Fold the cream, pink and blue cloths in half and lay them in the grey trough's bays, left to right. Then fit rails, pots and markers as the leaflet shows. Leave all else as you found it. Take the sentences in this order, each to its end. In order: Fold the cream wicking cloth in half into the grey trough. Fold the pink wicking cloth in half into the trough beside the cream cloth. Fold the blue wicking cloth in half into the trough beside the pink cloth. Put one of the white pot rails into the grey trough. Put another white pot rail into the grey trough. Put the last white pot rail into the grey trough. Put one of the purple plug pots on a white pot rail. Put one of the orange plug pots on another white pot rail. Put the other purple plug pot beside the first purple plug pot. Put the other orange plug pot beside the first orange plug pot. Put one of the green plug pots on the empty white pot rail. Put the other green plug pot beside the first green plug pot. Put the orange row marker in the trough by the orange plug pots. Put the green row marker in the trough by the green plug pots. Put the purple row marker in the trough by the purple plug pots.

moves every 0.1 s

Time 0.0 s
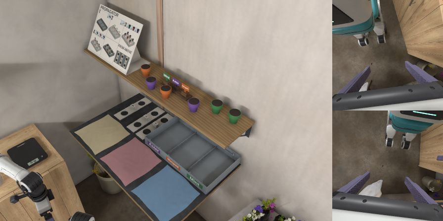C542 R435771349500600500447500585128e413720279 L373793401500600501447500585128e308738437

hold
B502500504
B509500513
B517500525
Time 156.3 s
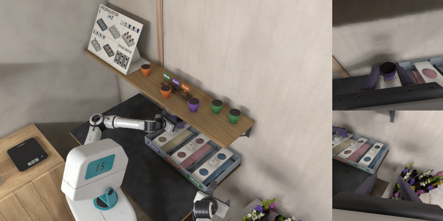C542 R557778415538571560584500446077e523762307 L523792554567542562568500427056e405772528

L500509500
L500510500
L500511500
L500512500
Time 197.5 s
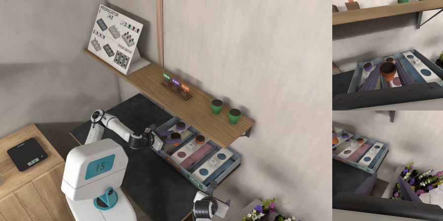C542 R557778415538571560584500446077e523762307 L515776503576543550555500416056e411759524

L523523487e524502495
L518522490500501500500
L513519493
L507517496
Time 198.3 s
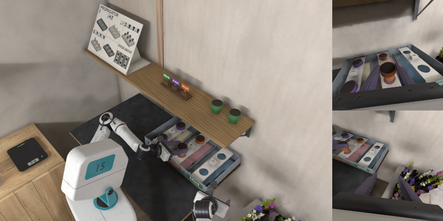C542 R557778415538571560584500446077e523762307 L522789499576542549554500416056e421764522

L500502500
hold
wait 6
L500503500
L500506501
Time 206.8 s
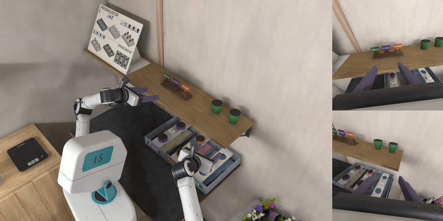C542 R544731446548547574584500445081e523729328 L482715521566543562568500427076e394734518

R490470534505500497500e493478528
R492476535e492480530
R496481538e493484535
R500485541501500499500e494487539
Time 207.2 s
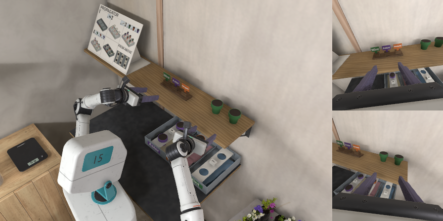C542 R541720462549543575584500445081e520720343 L482715521566543562568500427076e394734518

R504489541e495491538
R507493539e496495536
R510497535e497498532
R512499531
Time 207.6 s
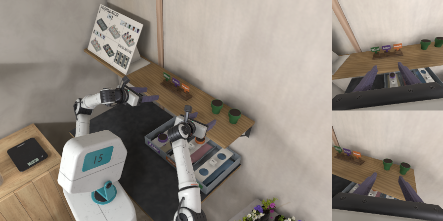C542 R543717479550543576584500445081e517717359 L482715521566543562568500427076e394734518

R513500528
R514500526
R514501524
R514502521
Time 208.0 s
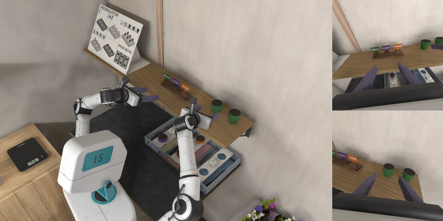C542 R549717491549543576584500445081e517719371 L482715521566543562568500427076e394734518

R515502519
R515502517
R510502511
hold
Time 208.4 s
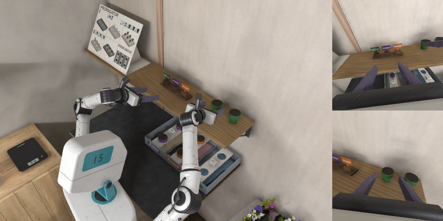C542 R555718498549543576584500445081e516722379 L482715521566543562568500427076e394734518

hold
R500499499
hold
hold
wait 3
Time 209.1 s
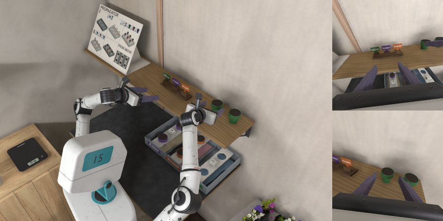C542 R555718498550542576584500445081e516722379 L482715521566543562568500427076e394734518

R503502505
R505503509500500500496
R506504512
R507503512
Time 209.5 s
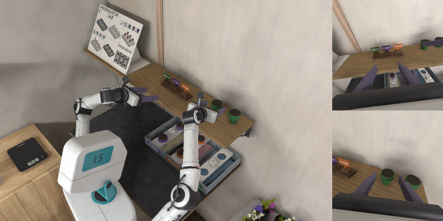C542 R557719502550542576584500445078e516723383 L482715521566543562568500427076e394734518

R506503511
R506502509
R505501508
R505501507
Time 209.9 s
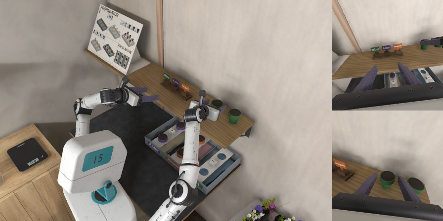C542 R560720506550542576584500445077e514725388 L482715521566543562568500427076e394734518

R503502506
R503501504
hold
hold
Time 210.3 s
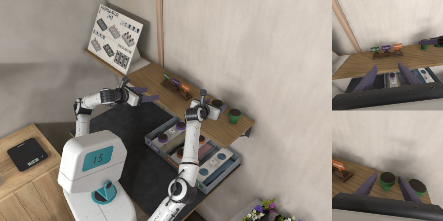C542 R561720508550542576584500445077e513726391 L482715521566543562568500427076e394734518

hold
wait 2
R500500500500499500495
hold
hold
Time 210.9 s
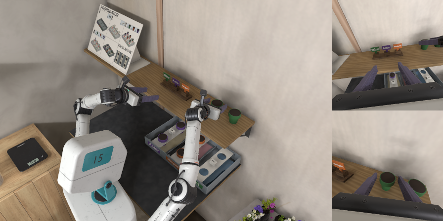C542 R561720507549542576584500446077e514726390 L482715521566543562568500427076e394734518

hold
R500500500500500500495
hold
R500500500500500500495
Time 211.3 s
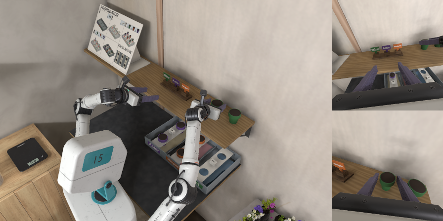C542 R561720507549542576584500446067e514726390 L482715521566543562568500427076e394734518

hold
R500500500500500500495
hold
R500500500500500500495
hold
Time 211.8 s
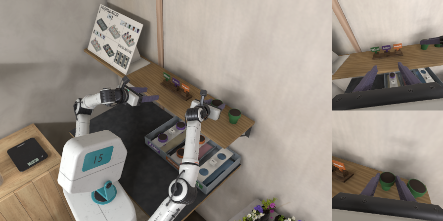C542 R561720507549542576584500446057e514726390 L482715521566543562568500427076e394734518

hold
hold
R499496499499501500500
R498492498
R497491497
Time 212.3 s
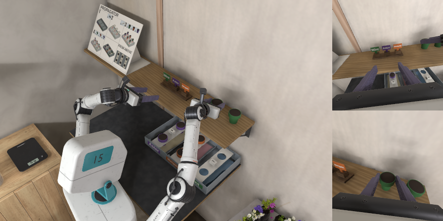C542 R560719507550543576584500445057e512726391 L482715521566543562568500427076e394734518

R497494494
R494498490
R491499485
R486499480
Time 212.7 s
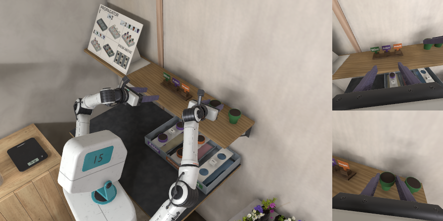C542 R557717502550542576584500445057e514723386 L482715521566543562568500427076e394734518

R483499476
R481500471
R479500468
R478500467e501490464
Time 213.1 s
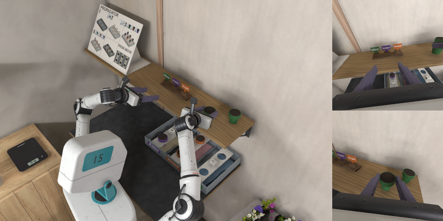C542 R548717489550542576584500445057e517719371 L482715521566543561568500427076e394734519

R477500466
R477500466
R479500468
R481500472
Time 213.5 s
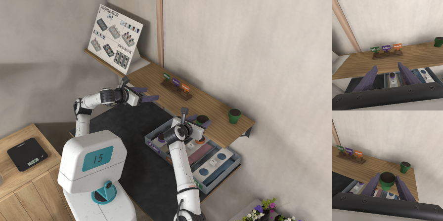C542 R540717476550542576584500445057e517717355 L482715521566543561568500427076e394734519

R483502476
R486511480
R489521483
R495531489e503505484
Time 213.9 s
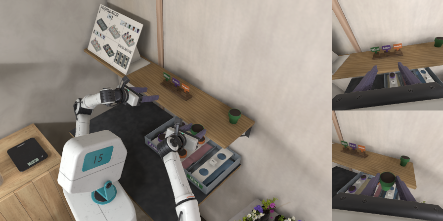C542 R533723465550542576584500445057e518718346 L482715521566543561568500427076e394734519

R500538495500501500500
R503545498500503500500
R506550499499505501500
R511548498499505501500
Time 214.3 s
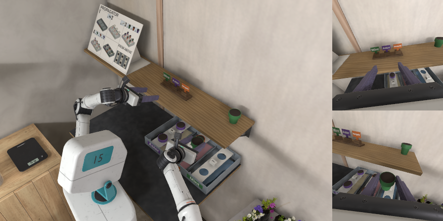C542 R535744464554543573581500441057e521721343 L482715521566543562568500427076e394734519

R516545498499505500500e509509503
R524542498500506500500e509510505
R531539499500507500500e511513508
R533538502500506500500e514516508
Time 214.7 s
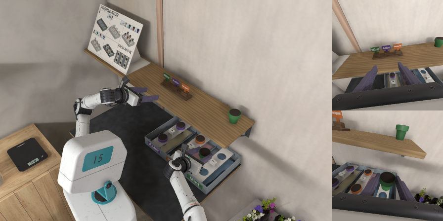C542 R547762464560543567575500433057e526726346 L482715521566543562568500427076e394734518

R533537504500504500500e514517509
R531537506500502500500e514518509
R529537508e514520509 L500500500
R528535510e513521510
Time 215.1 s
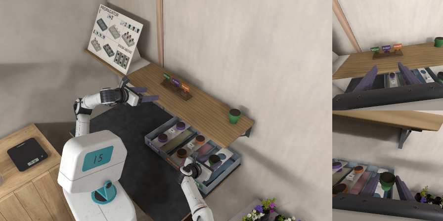C542 R559776467562543566573500431057e532734350 L482715521566543562568500427076e394734518

R527532513e511520512
R525523516e508515515
R523515519e505511518
R520508524e503508523
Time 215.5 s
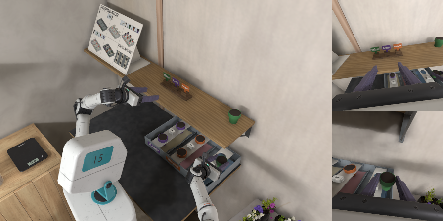C542 R571788475562543566573500431057e535741356 L482715521566543562568500427076e394734518

R518505527e501506526
R513502526e499504525
R508502523
R505500520
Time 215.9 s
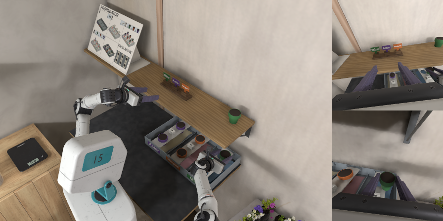C542 R576789485562543566573500431057e535744367 L482715521566543562568500427076e394734518

R503500518
R501500517
R499501516
R497501514
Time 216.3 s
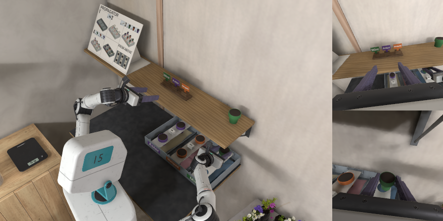C542 R577790493562543566573500432057e534745375 L482715521566543562568500427076e394734518

R496500511
R497499506
hold
R500500500
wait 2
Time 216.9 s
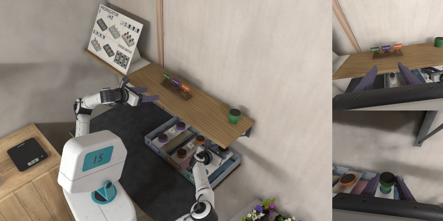C542 R576790496562543566573500432057e533746378 L482715521566543562568500427076e394734518

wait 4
R500503500
R500506500
R500508500e500502502
R500509499e500501502
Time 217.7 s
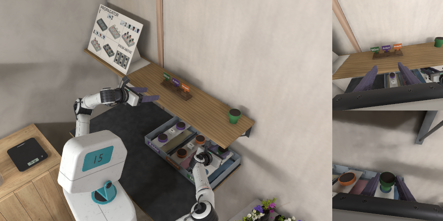C542 R576792496562543566573500431057e534747378 L482715521566543562568500427076e394734518

R499510500
R500511500
R500511500
R500511500
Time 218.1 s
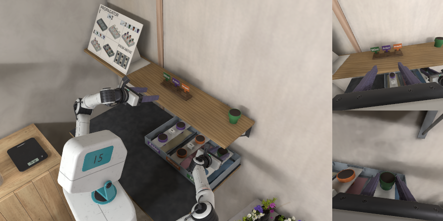C542 R576797496562543566573500432057e534749378 L482715521566543562568500427076e394734519

R500510500
R500508500
R500507500
R500505500
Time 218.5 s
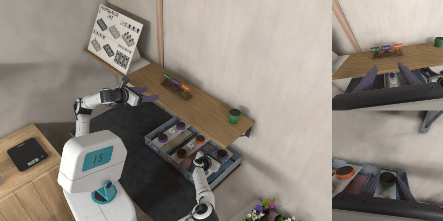C542 R576801496562543566573500432057e535751379 L482715521566543562568500427076e394734519

R500503500
R500502500
R500502500
R500502500
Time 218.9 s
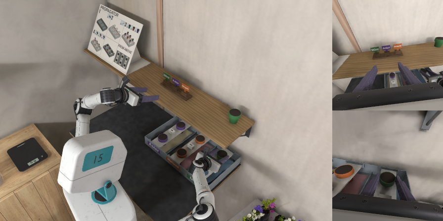C542 R576802496562543566573500431057e535752379 L482715521566543562568500427076e394734519

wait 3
R500502500
hold
hold
R500502500499500500519
hold
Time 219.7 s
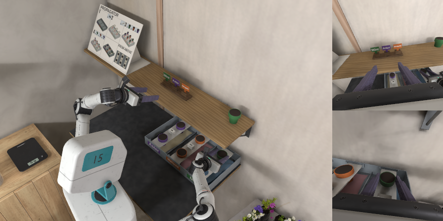C542 R576802496562542566573500431057e535753379 L482715521566543562568500427076e394734519

hold
hold
R500501500
hold
hold
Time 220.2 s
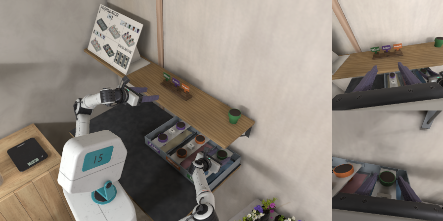C542 R576803496562543566573499431076e535753379 L482715521566543562568500427076e394734519

R500499500
hold
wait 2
R499496499
R498493497501500500500
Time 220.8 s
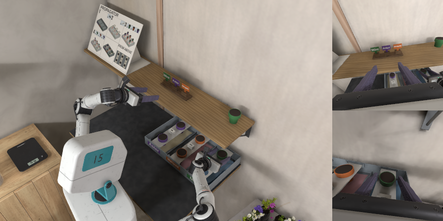C542 R576801495562542566573500431076e535752379 L482715521566543562568500427076e394734519

R496490495e499492495
R494489494e498489494
R489488491
R485487487
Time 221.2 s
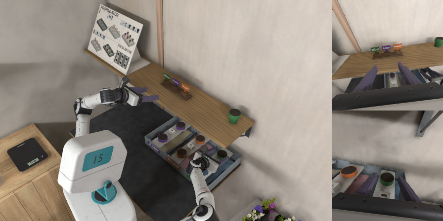C542 R573797493562542566573500432076e535748376 L482715521566543562568500427076e394734518

R480485482
R476484478e498484481
R474482476e496481480
R475478476500501501504
